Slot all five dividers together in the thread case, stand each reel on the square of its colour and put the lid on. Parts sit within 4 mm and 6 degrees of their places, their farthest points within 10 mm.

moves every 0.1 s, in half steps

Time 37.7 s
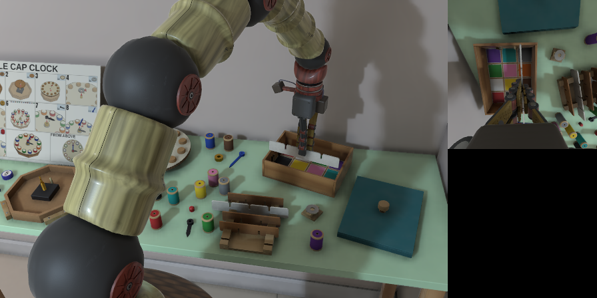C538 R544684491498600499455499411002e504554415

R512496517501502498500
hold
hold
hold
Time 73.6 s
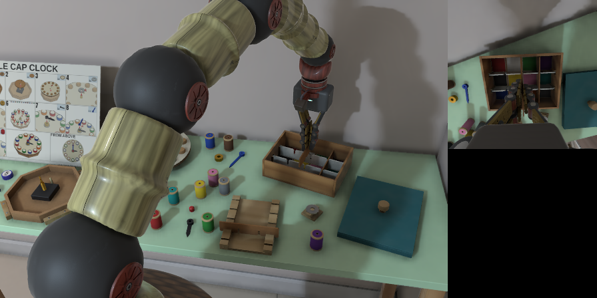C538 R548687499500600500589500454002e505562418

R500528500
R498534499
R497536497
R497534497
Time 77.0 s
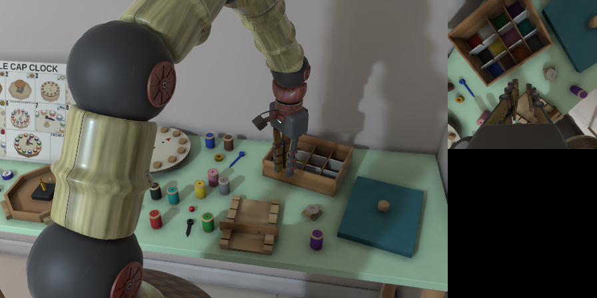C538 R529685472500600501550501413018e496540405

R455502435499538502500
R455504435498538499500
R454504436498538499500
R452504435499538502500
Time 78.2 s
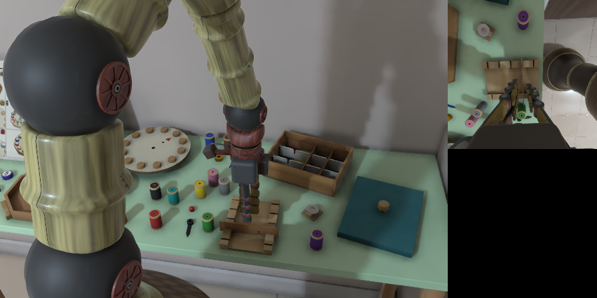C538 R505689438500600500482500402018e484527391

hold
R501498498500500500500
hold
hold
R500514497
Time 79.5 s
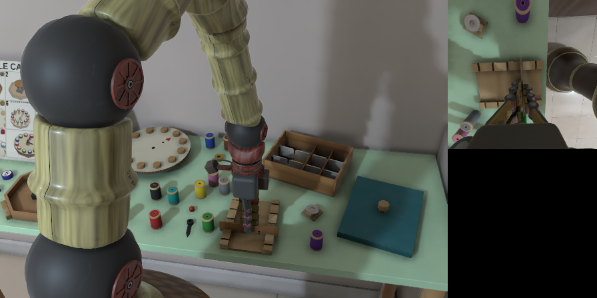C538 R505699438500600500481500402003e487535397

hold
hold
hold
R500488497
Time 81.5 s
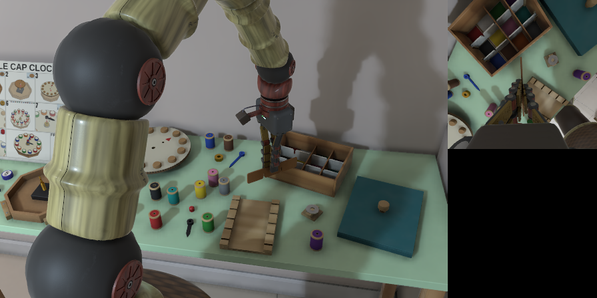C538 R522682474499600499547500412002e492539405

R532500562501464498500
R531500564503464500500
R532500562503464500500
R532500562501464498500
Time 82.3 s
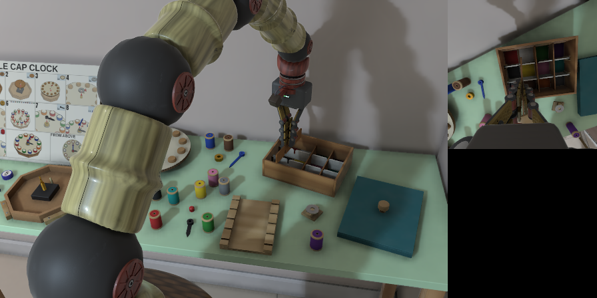C538 R535684501500600500585500447002e498557419

R513498526501484498500
R505496512
hold
hold
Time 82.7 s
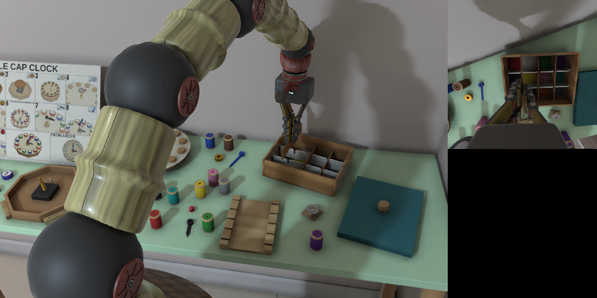C538 R537684504500600500589500454002e499560421

hold
R500506500
R500516500
R498526499
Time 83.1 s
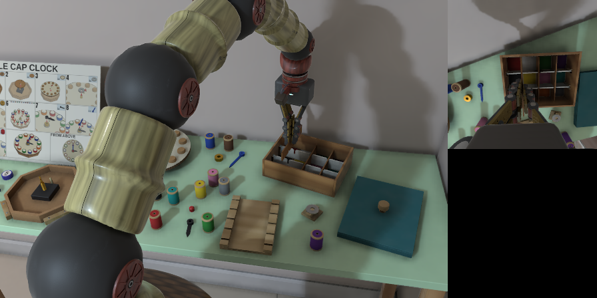C538 R537686505500600500588500453002e499562421

R500530497
R500534497
R500536497
R498534499
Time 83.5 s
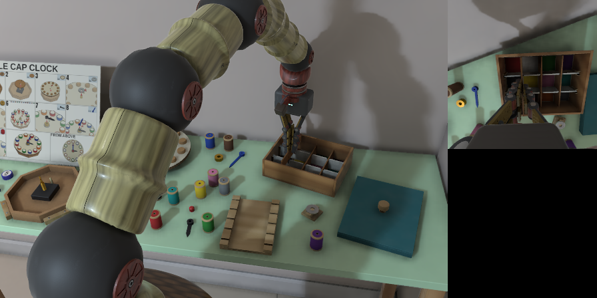C538 R537694505500600500588500453002e500567423

R498530499
R500528497
R500522497
R501512496
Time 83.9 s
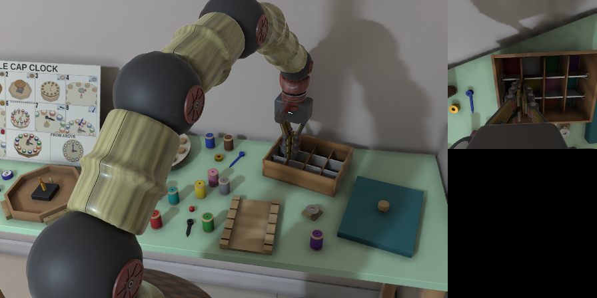C538 R537699505500600500588500453002e501571424

hold
hold
R500498497500500500512
R500496497
hold
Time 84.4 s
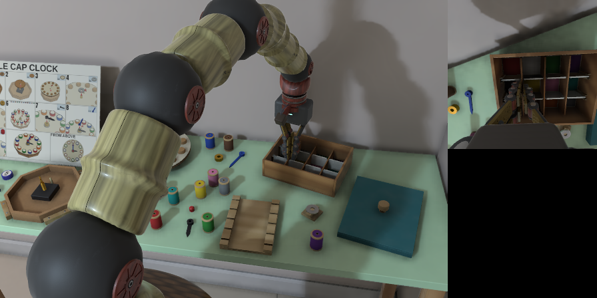C538 R537700505500600500588500453002e501571424

hold
hold
hold
hold
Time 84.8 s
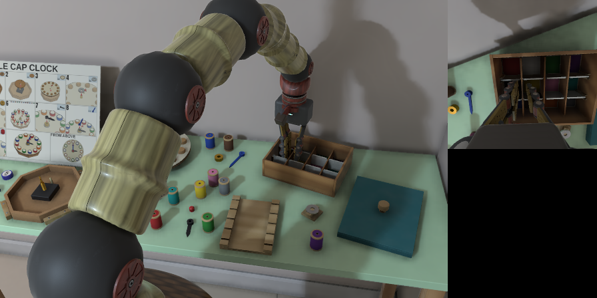C538 R537700505500600500588500453018e501571424

hold
R500480497
R500462497
R500444497
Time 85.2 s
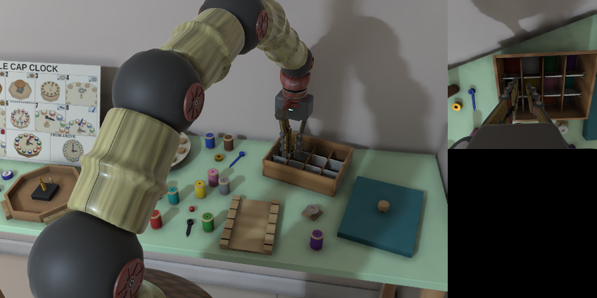C538 R537695505500600500588500453018e500569423

R496440499500500500525
R480442509500496500500
R456452519500492500500
R433472528500490500500
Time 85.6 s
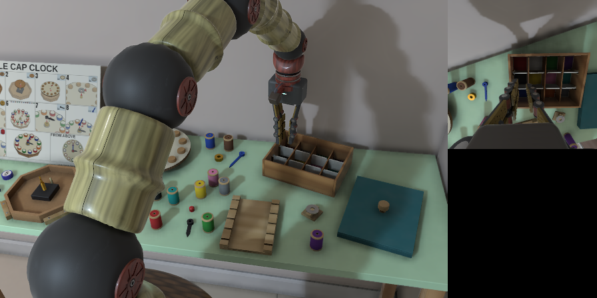C538 R531684507500600501590500457018e497562422

R417490538500488500500
R410504540499486502500
R410506540499484502500
R413504540500484500500
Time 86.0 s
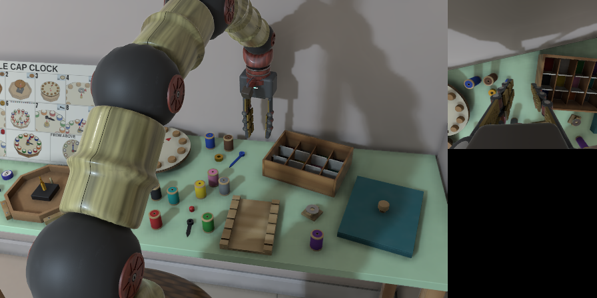C538 R512685517500600500594500467043e487564427

R413504540502484501500
R420504535502486501500
R431502531502488501500
R448502522502492501500
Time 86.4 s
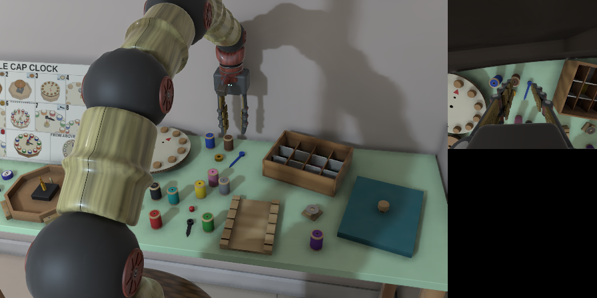C538 R496687524500600500597500475043e478568432

R467498515502494501500
R483498504
hold
hold
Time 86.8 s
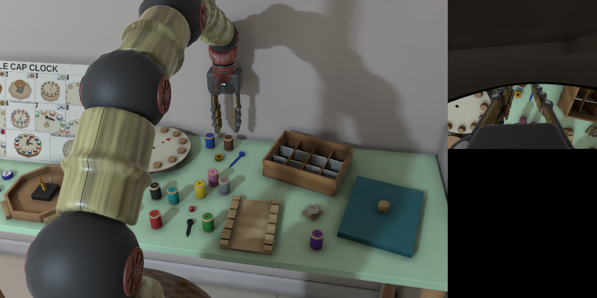C538 R491687526500600500598500478043e476569433

hold
hold
R500510497
R498524499
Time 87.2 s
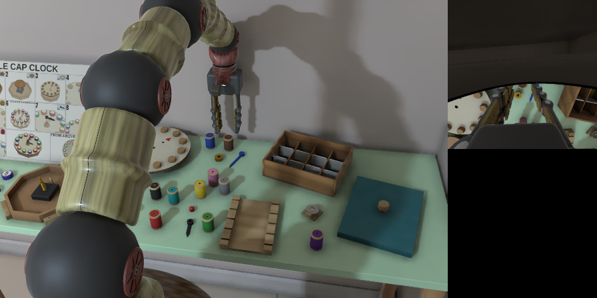C538 R491689526500600500598500478043e476570433

R500536497
R500534497501500498460
R501524496501500498460
R501510496500500500460
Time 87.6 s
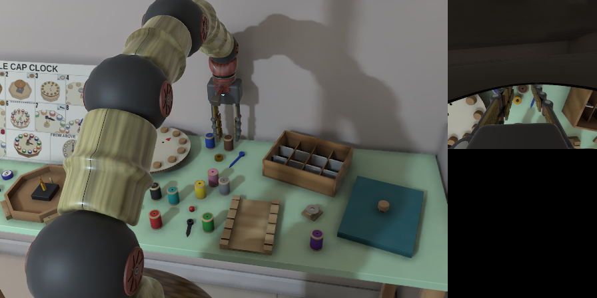C538 R491696526500600500598500478041e476574434

hold
R500498497500500500462
R501496498
hold
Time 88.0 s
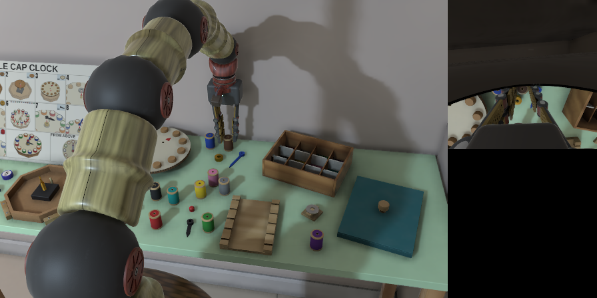C538 R491696526500600500598500478028e476575435

hold
hold
R500482497
R500466497
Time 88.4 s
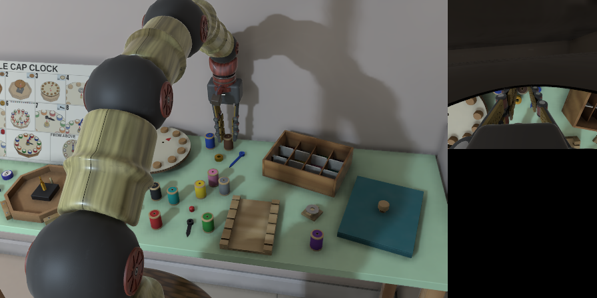C538 R491695526500600500598500478028e476575434

R501446496
R505436491
R520422482500504500500
R539420468499510502500
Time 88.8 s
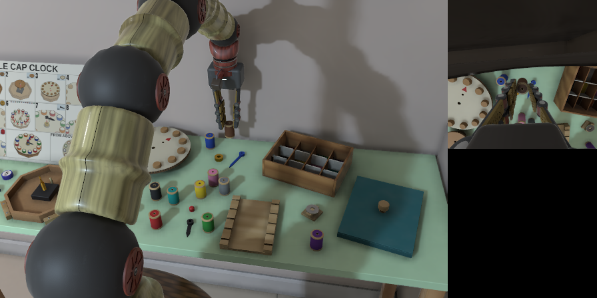C538 R494681524500600500597500476028e476565431

R564444447499514502500
R580476434499518502500
R588500427499520502500
R588504427500520500500
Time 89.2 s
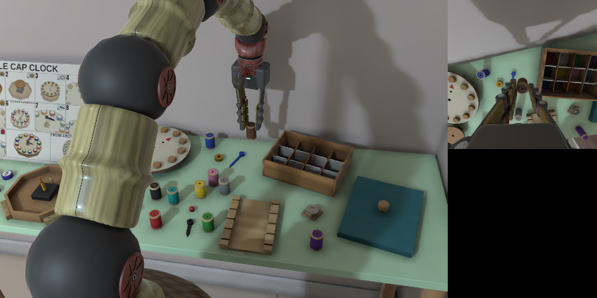C538 R511677511499600500593501463028e484555423

R588506427498518499500
R587504429498518499500
R583504431498518499500
R575504437500518500500
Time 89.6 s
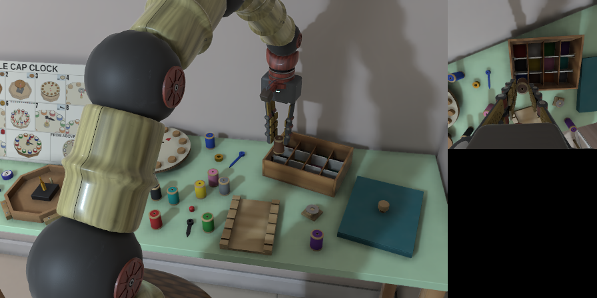C538 R529678496499600500587501451028e494550416

R558502452500514500500
R538500466498508499500
R518498484498504499500
hold
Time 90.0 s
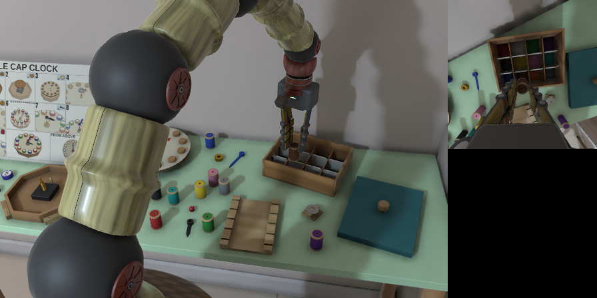C538 R537679490499600500584501446028e499549413

hold
hold
hold
hold
R498508499
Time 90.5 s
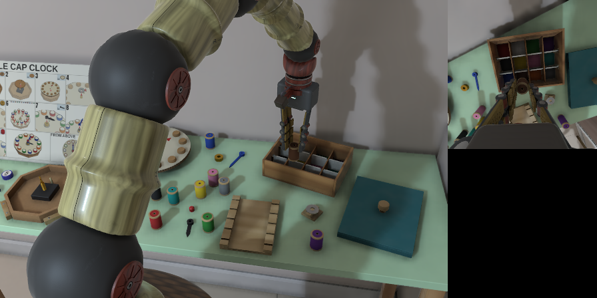C538 R537679491499600500584501446028e499549413

R498522499
R498536499
R500542497
R500544497
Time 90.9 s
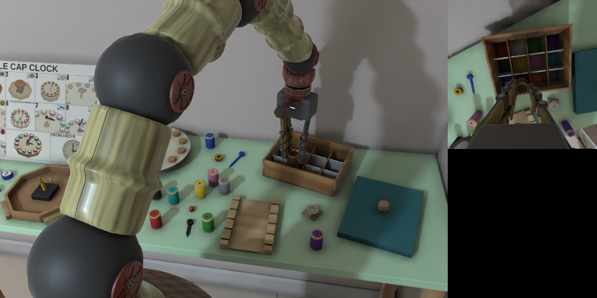C538 R537687491499600499584501446028e500554415

R500544497
R500534497
R500522497501500498510
R498506499503500500506
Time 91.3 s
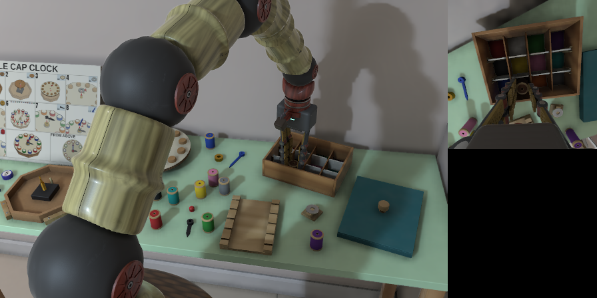C538 R537695491499600500584500446028e501559417

hold
R500496497500500500500
hold
hold
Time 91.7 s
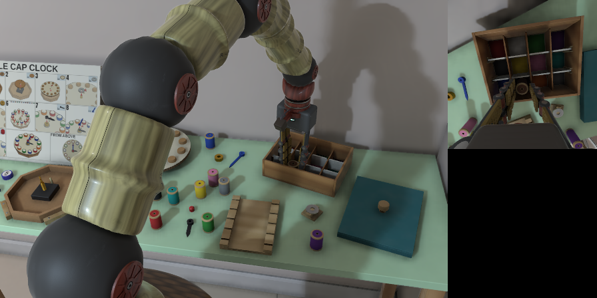C538 R537695491499600500584501446034e501559417

hold
hold
R498488499
R498478499
R500468497
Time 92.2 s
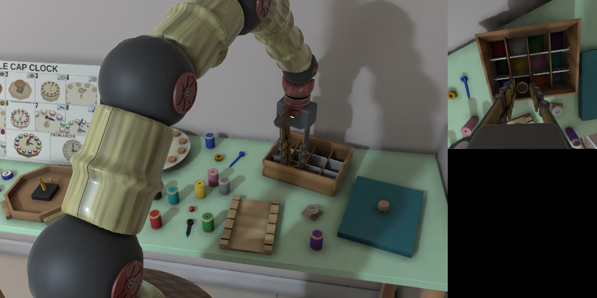C538 R537692491499600500584501446034e501557416

R497464495500500500509
R485460493
R468458489
R440468479
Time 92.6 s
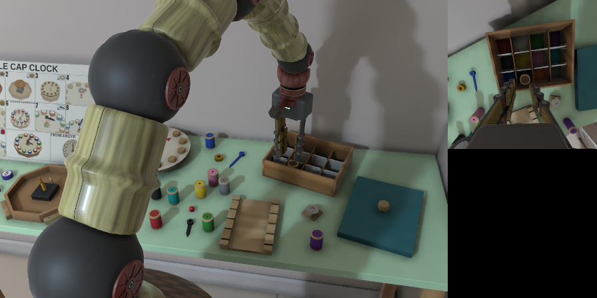C538 R532685489499600500584501446034e498551414

R414482469
R400494465
R400500465
R400502465
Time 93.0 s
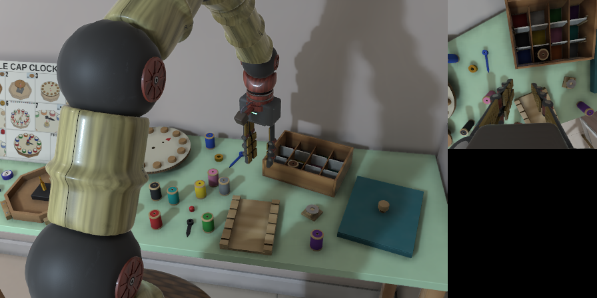C538 R511684482500600501584500446043e487542410

R400500465
R400500465
R400500465
R401502463
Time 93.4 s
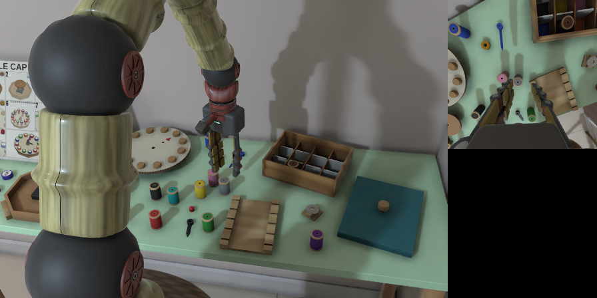C538 R489685474500600500584500446043e476536407

R403500464
R403502464
R401500466
R401502463
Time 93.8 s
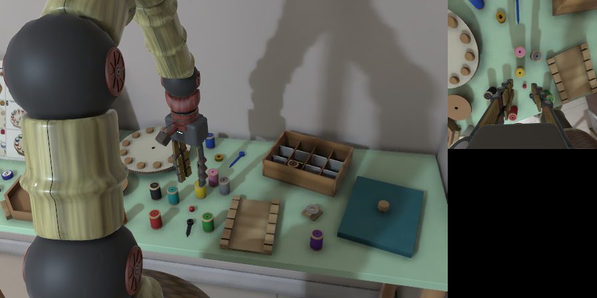C538 R467686467500600500584500446043e464532405

R403500464500500500500
R403500464
R401500463
R401500466
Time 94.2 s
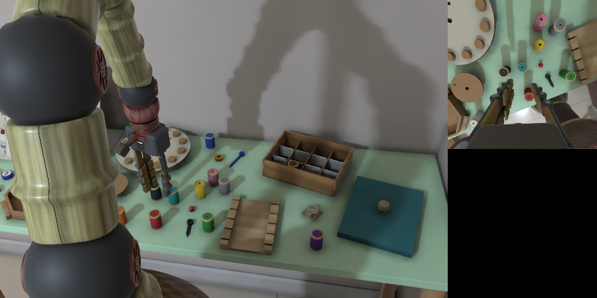C538 R446687459501600500584500446043e452530401

R404500465
R410500468
R420500471
R438500478
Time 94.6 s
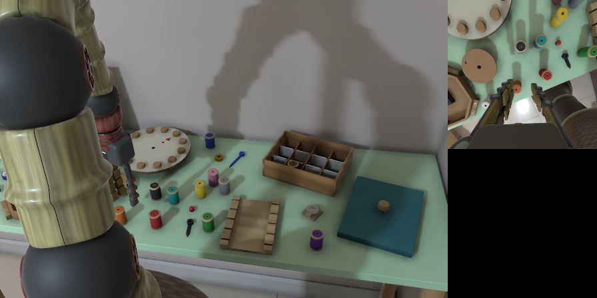C538 R427687453501600500584500446043e441529399

R459498484
R481498492
hold
hold
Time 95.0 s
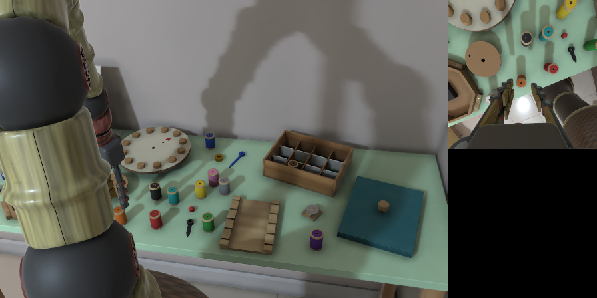C538 R423688452500600500584500446043e438529398

hold
R497510500
R496524502
R497534500
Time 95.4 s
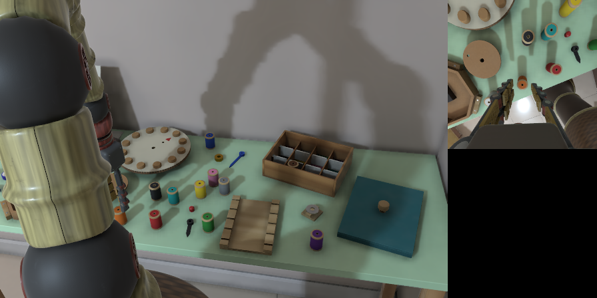C538 R422692452500600500584500446043e438531400

R500532500500500500460
R501522498502500501460
R501510496502500501460
R502502494
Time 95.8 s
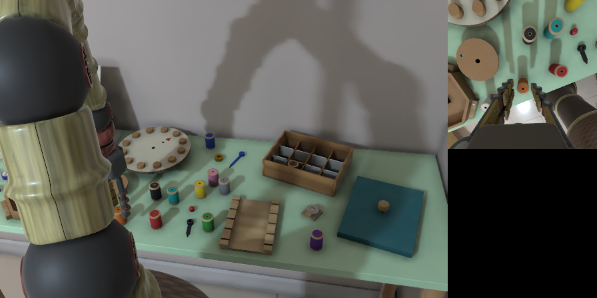C538 R422696452500600500584500446039e437535403

R503498497500500500460
R501496498500500500464
hold
hold
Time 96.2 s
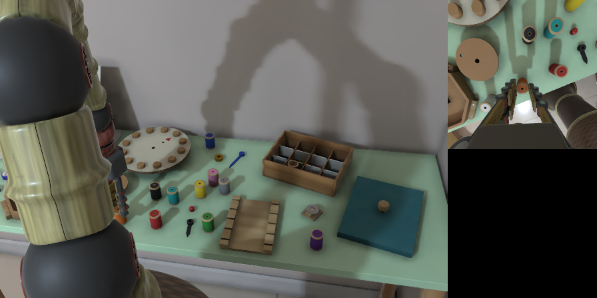C538 R422696452500600500584500446028e437535403

hold
R501484498
R501468498
R501448498
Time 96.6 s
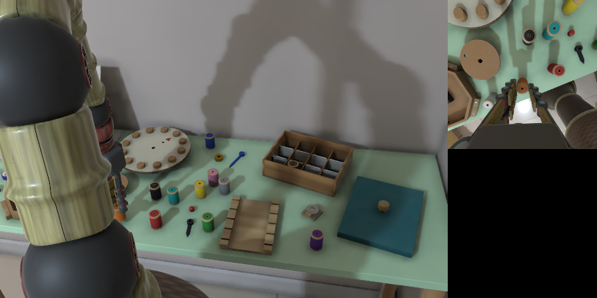C538 R422692452500600500584500446028e437533401

R505436497
R523422503
R546418510
R576440518
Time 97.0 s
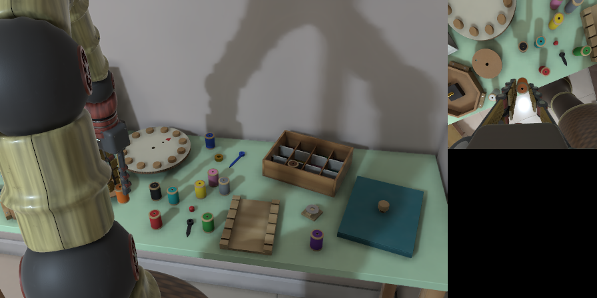C538 R429677454499600501584501446028e442524393

R598470523
R609494525
R611500526
R609502525
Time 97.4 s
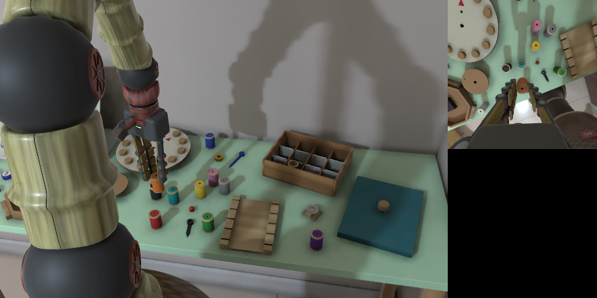C538 R452675460499600500584501446028e454523395

R609500525
R610502523
R612502524
R611502526
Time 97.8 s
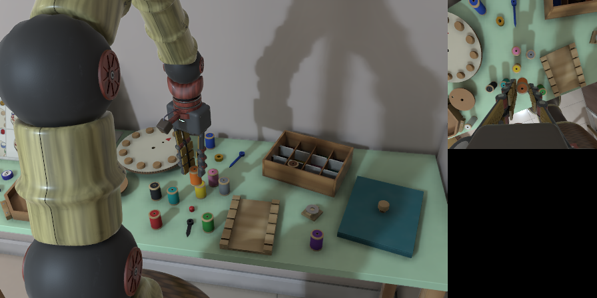C538 R475676466499600500584501446028e465526398

R611502526
R611502526
R611502526
R609502525
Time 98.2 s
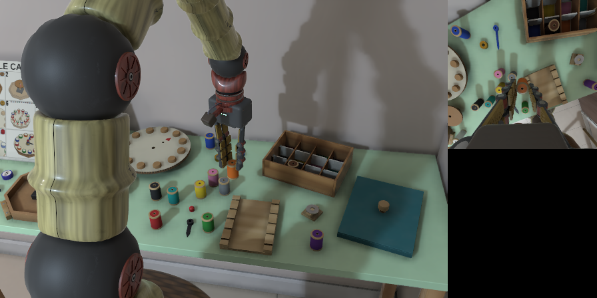C538 R499677472499600500584501446028e477530402

R609502525
R611502526500500500500
R609502525
R611502526
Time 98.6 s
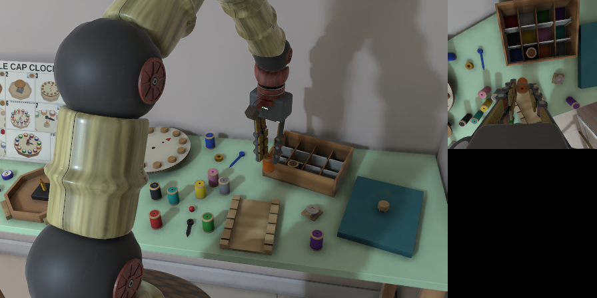C538 R522678478498600499584501446028e490538406

R608502523
R603500522
R592500521
R570500516
